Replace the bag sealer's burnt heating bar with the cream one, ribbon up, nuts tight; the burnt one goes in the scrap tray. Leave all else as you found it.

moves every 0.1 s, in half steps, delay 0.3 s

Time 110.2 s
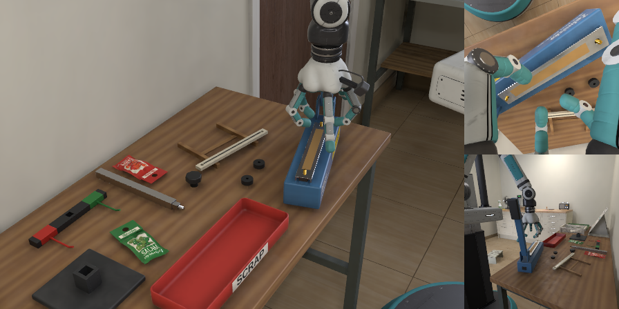C533 R544651507500600500404500528048t500468633i612464630m519526633r481526633l388464630e602504503

R494524501
R489538504
R485546506
R487546505
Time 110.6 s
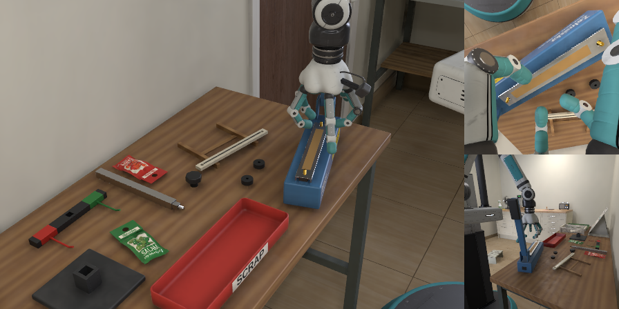C533 R544652507500600500404500528048t500468633i612464630m519526633r481526633l388464630e601504503

R490542503
R497534502
R498526501t500501500i501499499m499499500r501499500
R503520501t500504500m497496500r503496500
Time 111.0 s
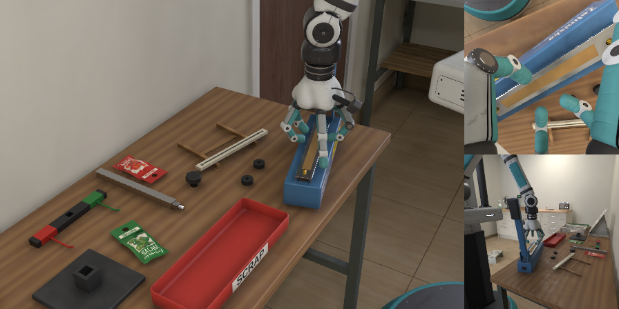C533 R541661508500600500404500528048t500468633i612464630m519526633r481526633l388464630e592510504

R503516501t500508500m495493500r505494500
R502508499t500510500m497496500r503496500
Rm497496500r503496500
Rt500502499m499499499r501498499l499500499
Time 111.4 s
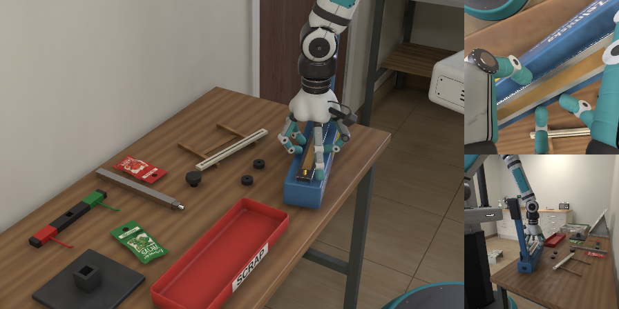C533 R540668508500600500404500528046t500469633i612464630m518525633r482525633l388464630e587515504

Rt500504497i498501501m497495497r503495497l501500501
Rt500507495i495502504m496493495r504493495l504501504
Rt500508494i494502505r504493495l507502506
R503498501t500508495i494502505m496493496l507502506
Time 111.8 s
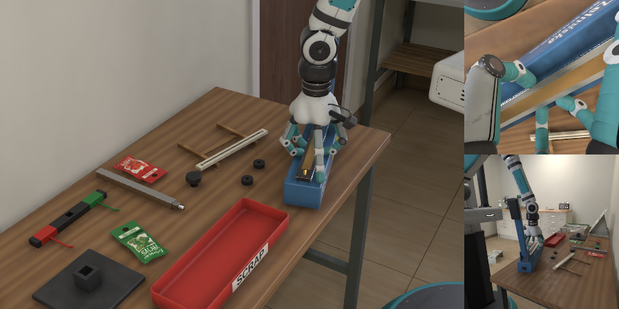C533 R540669508500600500404500528036t500476634i613463629m515522634r485522634l388464630e586515504

Ri494502505l506502505
Ri494502505l507502505
hold
Ri494502505m497494497l506502504
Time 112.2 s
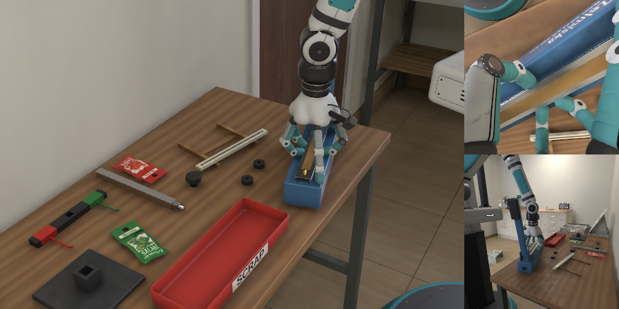C533 R540669508500600500404500528034t500476633i608465634m514521632r486521632l393465634e586516504

R502492499l506502505
R502484499
R503480501m498493496l506502504
R503476501
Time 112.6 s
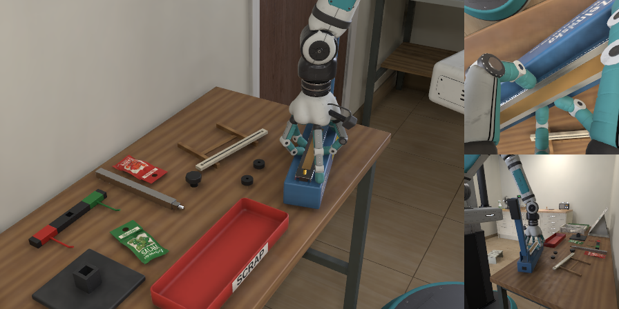C533 R540669508500600500404500528034t500476633i606466635m514521632r486521632l395466636e586515504

R503474501
R502472499t500508495r502493497l503501502
R500462500
R497452504
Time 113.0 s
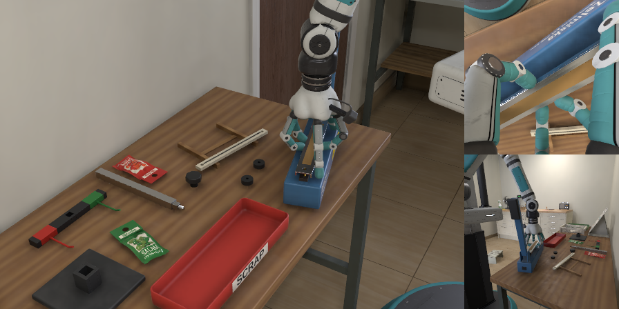C533 R540665508500600500404500528034t500476633i600467640m514521632r486521632l402468641e589513504

R485454513500504500500
R466466521500508500500
R443482534499514498500
R427494546500518500500
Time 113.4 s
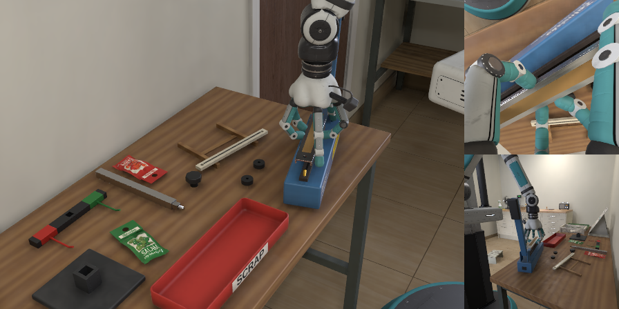C533 R540659508500600500404500528034t500476633i600467640m514520632r486521632l405469643e594509504

R414498555500520500500
R407498559500522500500
R404500561501524502500
R405504563501524502500
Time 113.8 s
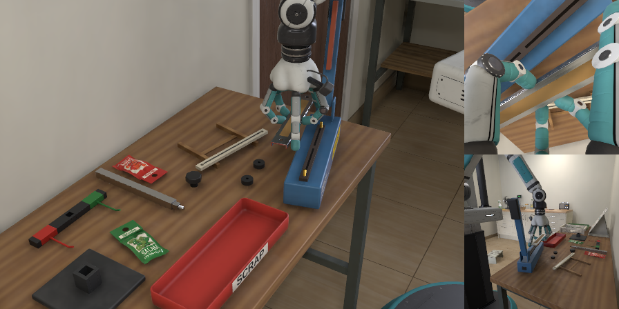C533 R528653516500600500407500537034t500476633i600467640m514520632r486521632l405469643e591511507

R405512560501524502500
R407524559501524502500
R412536556501522502500
R421544551501518502500
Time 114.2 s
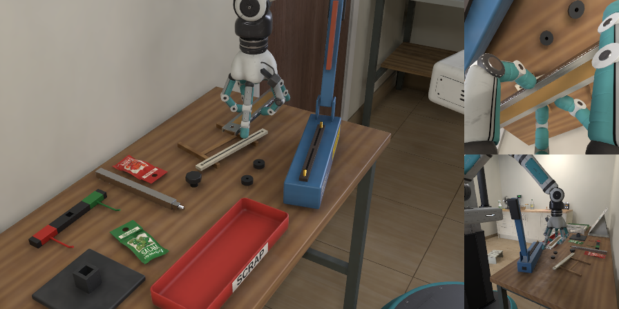C533 R507654529501600500415501553034t500476633i600467640m514520632r486521632l405469643e581523513

R437548540501514502500
R456546527501512502500
R478538514
R493528504
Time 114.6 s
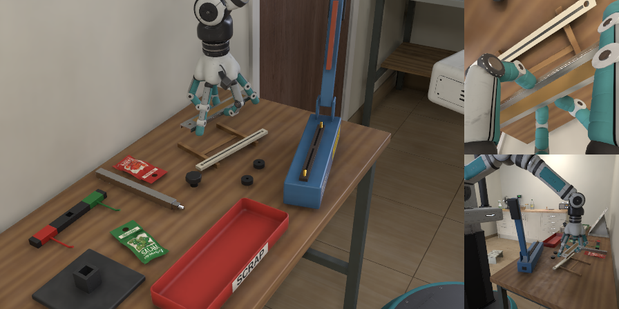C533 R489661540501600500424501565034t500476633i600467640m514520632r486521632l405469643e569543520

R500514500
Rt500508494i499500500m499493497r502493497l499500499
R503498501501500502500
hold
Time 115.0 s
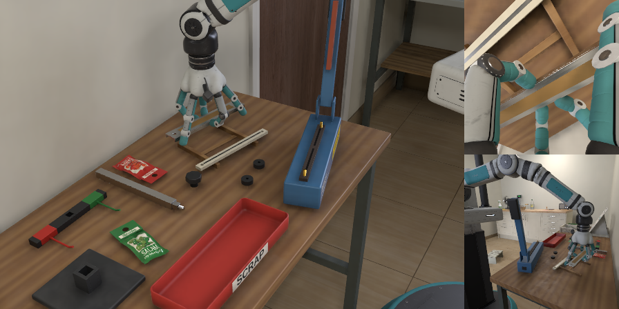C533 R481671546501600500429501570034t500476633i600467640m514520632r486521632l405469643e565555522

Ri496501502r501493497l502501501
Ri494502503l503501501
R503498498
R503512498i495502503l503501501
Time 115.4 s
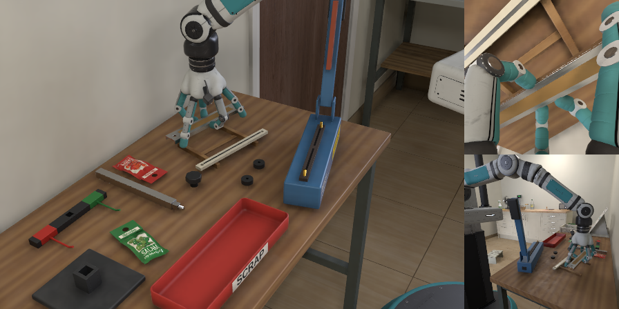C533 R480672546500600500429500570034t500475632i599468640m515520632r486520633l405469643e565556522

R503526498i495502502l503501501
R502534499
R502530499
R504524500
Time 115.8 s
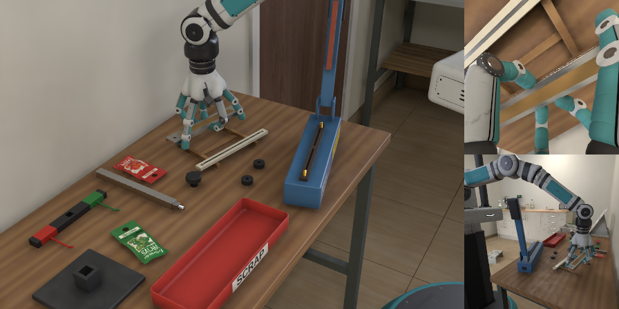C533 R481674545500600500429500570034t500475632i592470644m515520632r485520633l409471644e564556522

R503516501t500507496m499495498r501495498
R503508501t500502499m499498499r500498499
Rt500499500m500501500r499500500
Rr500501500
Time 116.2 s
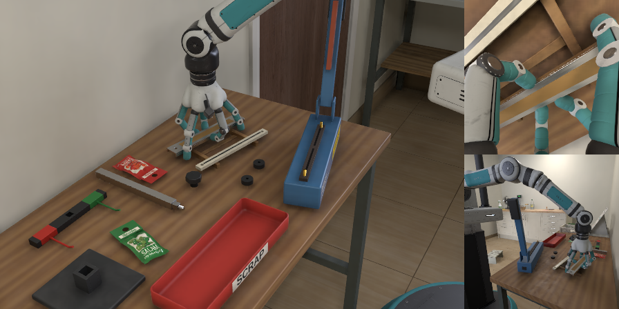C533 R481681545500600500429500570034t500475632i589471645m515520632r485520633l411471645e563561522

Rm501501500r499501500
Rt500499499
Rt500497499i502499499m503502499r498502499l498499499
Rt500495499i506498497m503503499r497504499l491497495
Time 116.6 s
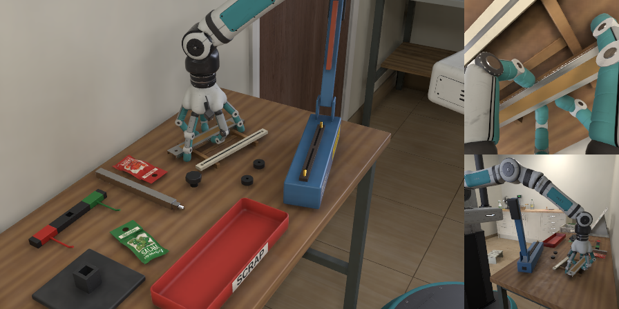C533 R480682545500600500429500570037t500473633i589471645m515522633r485522633l411471645e563563522

Rt500496500i516495491m503503500r498503500l487496493
R502494499t500498500m501502500l483494489
R502482499i515495490l486495490
R503468501t500499500i510497492m501501500r499501500l490497492
R504452500i507498494l494498495
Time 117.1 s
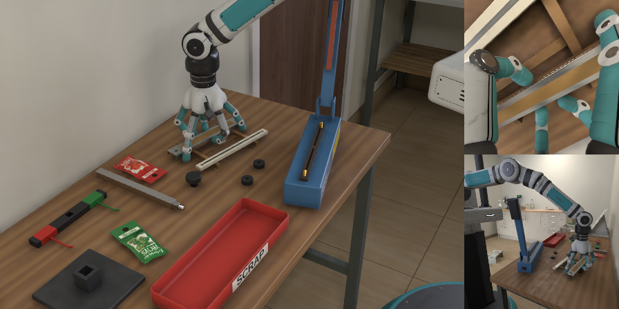C533 R480682545500600500429500570045t500469632i595469642m518524632r482525632l403469641e563563522

R506440499i503499497
R509426495500500504500i502499498
R515422489501498511500
R522430483504496516500i504499496
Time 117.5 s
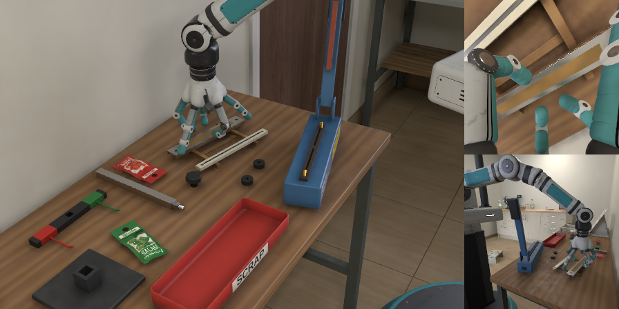C533 R480676545500600500429500570047t500468632i609465632m519525632r482526633l389464631e564558522

R531448478507494521500
R539468471509492529500
R548480466510490534500
R555486460510488538500
